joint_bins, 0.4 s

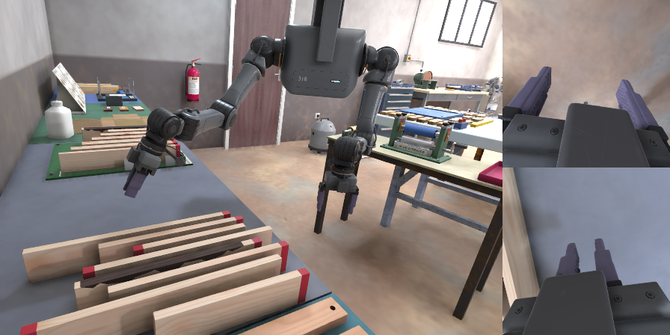R joints 36 22 1 61 17 -79 29, 644 -563 113, 25 -40 -88, -85 -53 0, 25. L joints 11 -6 -23 91 -3 -104 27, 460 53 26, 0 0 -100, 0 -100 0, 94. Torso joints 541. Base. Camera 1372 -202 489, -93 -4 -35, -7 99 7

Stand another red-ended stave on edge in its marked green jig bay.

128 128 128 128 128 128 128 69 128 128 128 128 128 128 128 255 128 168 152 128
